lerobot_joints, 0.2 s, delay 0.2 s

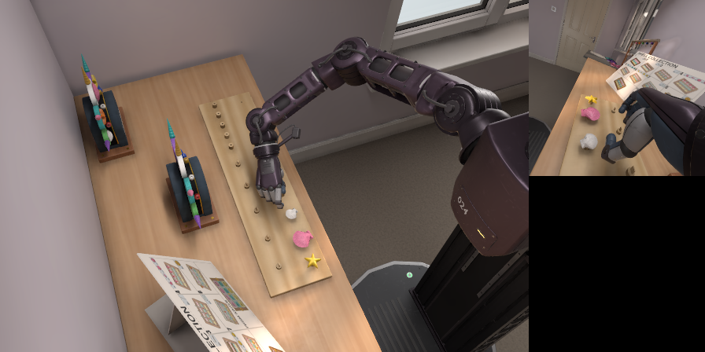R joints 32 69 -63 74 -34 65 88, 372 -299 90, -16 43 -89, 42 85 33, 25, tips 13 14 91, 13 66 92, 5 36 62, -8 34 55, -18 33 50. Torso joints 711. Base. Camera 639 297 1215, -18 -51 -84, -94 34 0
{"j1.pos": 31.9, "j2.pos": 69.3, "j3.pos": -62.8, "j4.pos": 74.2, "j5.pos": -33.5, "j6.pos": 65.4, "j7.pos": 87.7, "grip.pos": 31, "thumb_x.pos": 13.3, "thumb_y.pos": 13.6, "thumb_z.pos": 90.9, "index_x.pos": 13.1, "index_y.pos": 65.7, "index_z.pos": 91.7, "middle_x.pos": 5.2, "middle_y.pos": 36.5, "middle_z.pos": 62.1, "ring_x.pos": -8.1, "ring_y.pos": 34.0, "ring_z.pos": 55.5, "little_x.pos": -17.5, "little_y.pos": 33.0, "little_z.pos": 49.9, "t1.pos": 711.2, "forward.pos": 0.0, "left.pos": 0.0, "turn_left.pos": 0.0}

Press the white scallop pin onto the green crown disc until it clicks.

{"j1.pos": 35.0, "j2.pos": 69.9, "j3.pos": -64.9, "j4.pos": 81.5, "j5.pos": -45.9, "j6.pos": 63.9, "j7.pos": 84.1, "grip.pos": 30, "thumb_x.pos": 13.2, "thumb_y.pos": 13.6, "thumb_z.pos": 90.9, "index_x.pos": 13.1, "index_y.pos": 65.6, "index_z.pos": 91.6, "middle_x.pos": 5.2, "middle_y.pos": 36.5, "middle_z.pos": 62.2, "ring_x.pos": -8.1, "ring_y.pos": 34.1, "ring_z.pos": 55.3, "little_x.pos": -17.3, "little_y.pos": 33.0, "little_z.pos": 50.0, "t1.pos": 711.2, "forward.pos": 0.0, "left.pos": 0.0, "turn_left.pos": 0.0}
